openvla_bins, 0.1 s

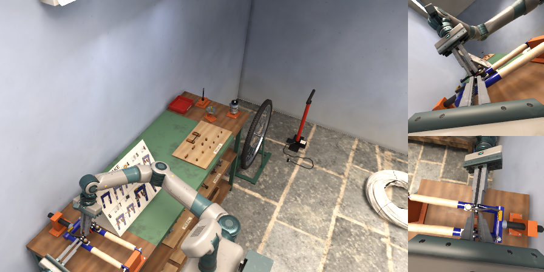R -549 441 1638, -21 90 39, -89 -34 31, 11. L -573 485 1615, 45 -56 69, 76 65 3, 9. Base. Camera 1568, 6 -75 -66

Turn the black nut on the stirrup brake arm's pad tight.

128 128 128 128 128 128 1 128 128 128 147 104 159 1 128 128 128
